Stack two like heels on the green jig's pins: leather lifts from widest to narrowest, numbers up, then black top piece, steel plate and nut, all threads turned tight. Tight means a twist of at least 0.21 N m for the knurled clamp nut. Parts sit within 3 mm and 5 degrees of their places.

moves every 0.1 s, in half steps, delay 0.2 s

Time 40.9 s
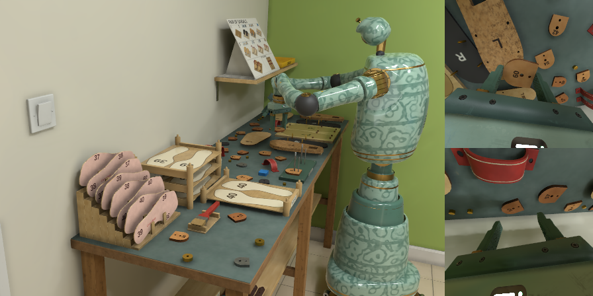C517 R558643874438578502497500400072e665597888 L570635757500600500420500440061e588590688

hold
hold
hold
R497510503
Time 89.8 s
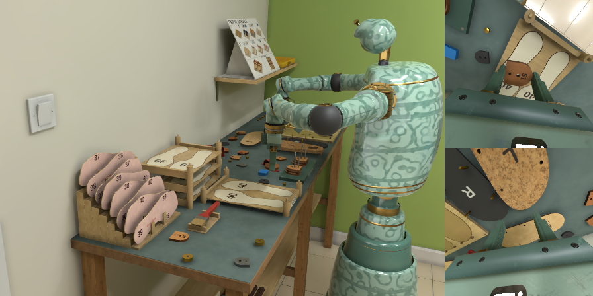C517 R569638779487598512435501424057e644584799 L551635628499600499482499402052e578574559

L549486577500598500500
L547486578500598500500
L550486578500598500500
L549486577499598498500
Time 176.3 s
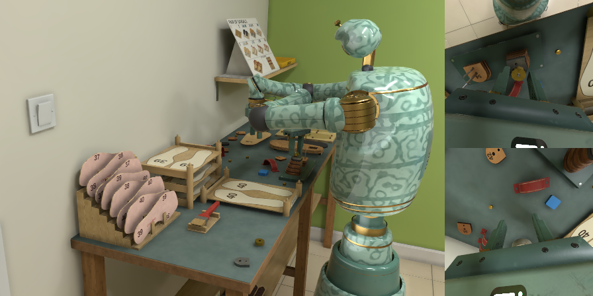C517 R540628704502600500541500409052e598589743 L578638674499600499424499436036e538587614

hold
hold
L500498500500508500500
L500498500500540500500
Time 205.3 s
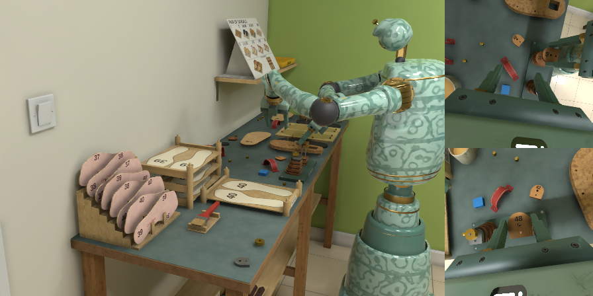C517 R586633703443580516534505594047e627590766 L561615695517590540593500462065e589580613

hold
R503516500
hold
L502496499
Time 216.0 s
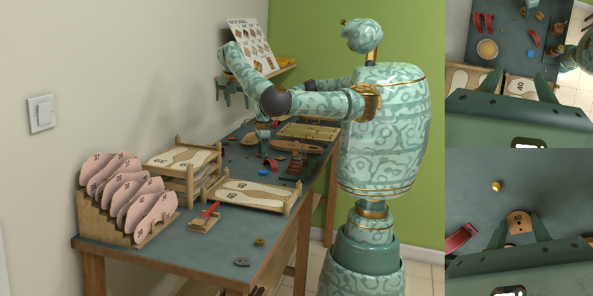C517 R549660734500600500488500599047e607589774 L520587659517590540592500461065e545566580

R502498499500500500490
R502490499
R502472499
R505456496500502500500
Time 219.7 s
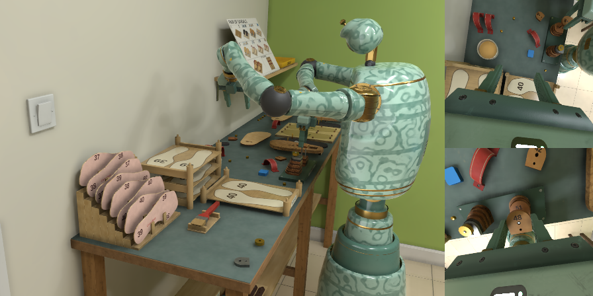C517 R589637702494600498537504593047e604565773 L519588659517590540592500461065e545566580

R503530500502500496500
R501540502505500491500e488534489
R500544500505500488500e486536486
R500538500504500492500
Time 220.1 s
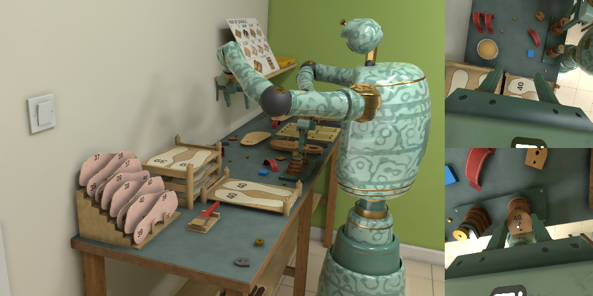C517 R589641702495600498537503593047e604567773 L519588659517590540592500461065e545566580

R500526500500500497513
hold
hold
hold
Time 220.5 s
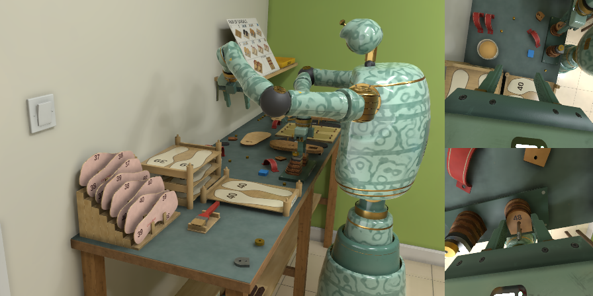C517 R588648703501600500537500593059e602573771 L519588659517590540592500461065e545566580

hold
R500496500
R502490499
R502472499
R500454500
R498432507
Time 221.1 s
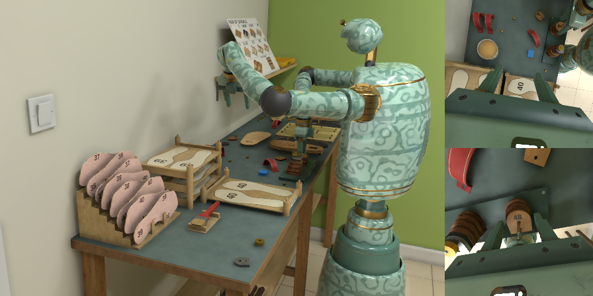C517 R588648702501600500537500593060e602573771 L519588659517590540592500461065e545566580

R496422517500498503500
R485428541501494507500
R474446569501490510500
R460466599502488514500
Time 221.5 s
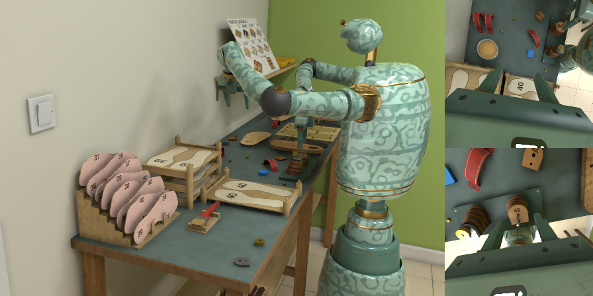C517 R588635704499600500536500593060e604563773 L519588659517590540592500461065e545566580

R454482620501486517497e595528579
R452488629503484519500e603534573
R452490632504484520500e603532560
R450488633505484522500e591532543 L502498499
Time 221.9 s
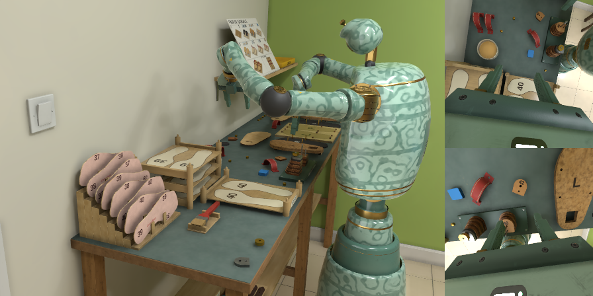C517 R580626722490599500528503596057e620562786 L519588659517590540592500461065e545566580

R450490633505484522500e582530533
R447490633505484522500
R449488632507484523500
R452488629508486522500
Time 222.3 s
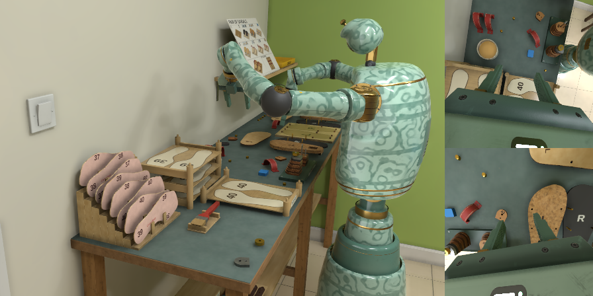C517 R572624746478598500518504598057e639568796 L520588659517590540592500461065e545566580

R454490622507486520500
R458492603505490519500
R469494578504492515500
R484494543505496509500
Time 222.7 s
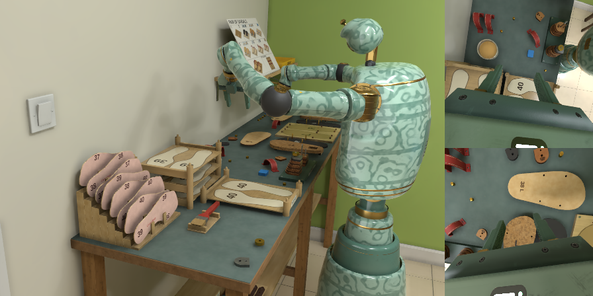C517 R560622776462593500505502600057e650572799 L520587659517590540592500461065e545566580

R493498514
hold
hold
hold
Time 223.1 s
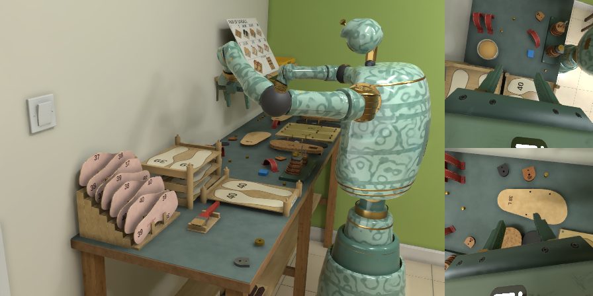C517 R556621787456590500501500600057e652574799 L520587659517590540592500461065e545566580

hold
R502504499 L500504500
R499518498e498530501 L500518500e496518501
R500536500499500498500e495556504 L498534501e493538501
R500552500e497570505 L497550500499500498500e490552498
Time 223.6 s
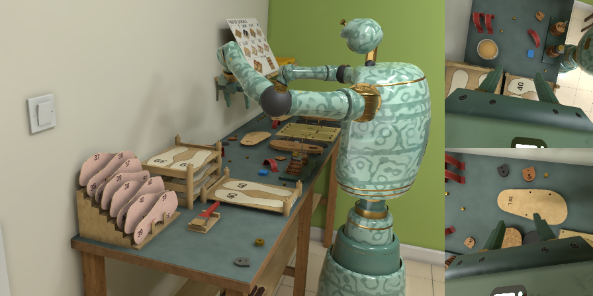C517 R556621787456590501501500600057e651574799 L519588659517590540592500461065e545566580

R498554501e497568505 L497554500e489554496
R500552500e497566505 L500552500e491554495
R502542499e498560507 L503544500e489550496
R500542500e500558506 L503542500e491548495
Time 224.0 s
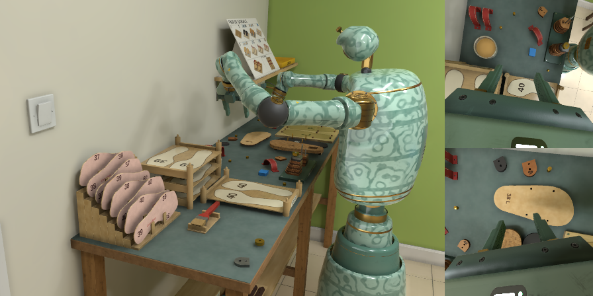C517 R556631787457590500501500600057e651586800 L519597659518590539592499461065e543575579

R501540502e500556506 L502540499e491546495
R502534499e500554506 L502534499e491542495
R503522497e498548507 L504522499e490536498
R502508499501500502500e501528504 L504508499501500502500
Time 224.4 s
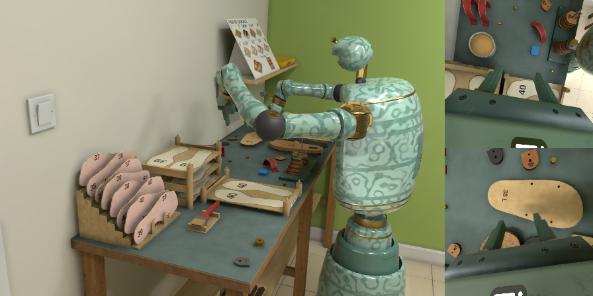C517 R556640787457590500501500600057e650599801 L519607659518590539592499461065e541586579

Re500514500
L503496497
R503500497
hold
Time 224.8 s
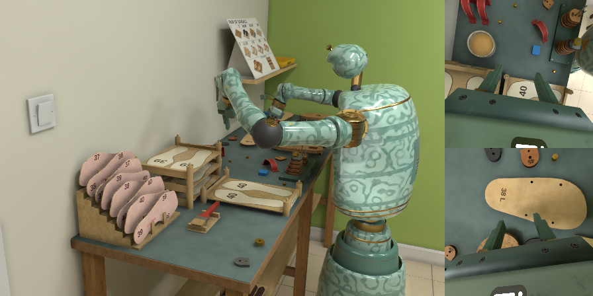C517 R556643787456590501501500600057e650605802 L519609659517590540592500461065e540590578

R497502500
R490502503
R478504508
R459510513500498500500
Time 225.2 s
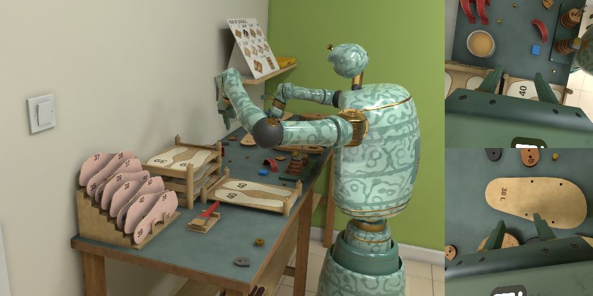C517 R556643787456590501501500600057e650606802 L519610659517590540592500461065e540590578

R445516518
R445518518
R455514515500500500500
R475508508
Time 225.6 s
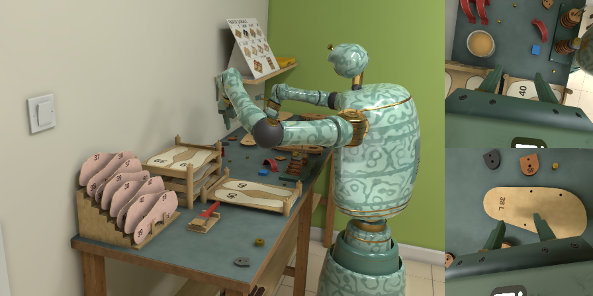C517 R548645789456590500500500600057e643608800 L519610659517590540592500461065e540590578

hold
hold
hold
R494500502
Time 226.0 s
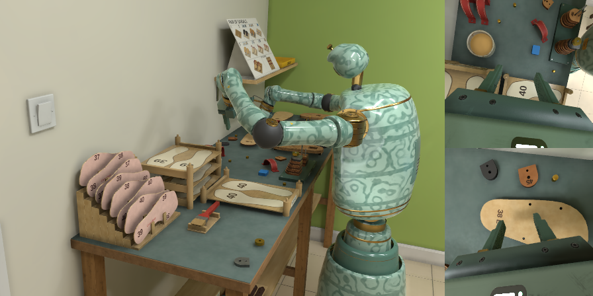C517 R542647791457590500500500600057e637610799 L519610659517590540592500461065e540590578

R485502504
R474504506
R464504510
R453506513
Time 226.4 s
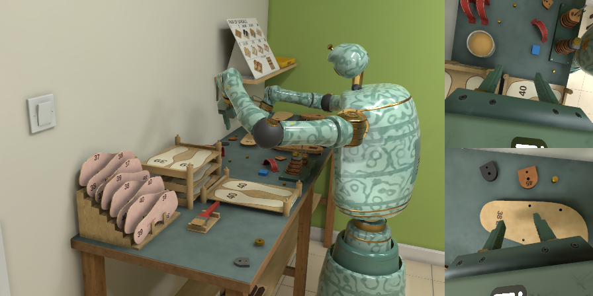C517 R540648792457590500500500600057e636610798 L519610659517590540592500461065e540590578

R448508513
R446510514
R446510514
R449510514500498503500
